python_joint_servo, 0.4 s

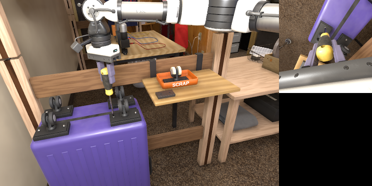R joints 42 92 -86 60 -90 95 -56, 881 -143 846, -1 0 -100, 96 -28 -1, 32. Torso joints 541. Base. Camera 568 364 1101, 32 -82 -48, -94 -32 -7
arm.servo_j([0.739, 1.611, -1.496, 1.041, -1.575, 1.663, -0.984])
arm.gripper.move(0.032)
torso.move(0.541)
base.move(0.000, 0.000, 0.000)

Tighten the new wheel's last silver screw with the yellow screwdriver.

arm.servo_j([0.749, 1.611, -1.503, 1.066, -1.566, 1.655, 0.031])
arm.gripper.move(0.024)
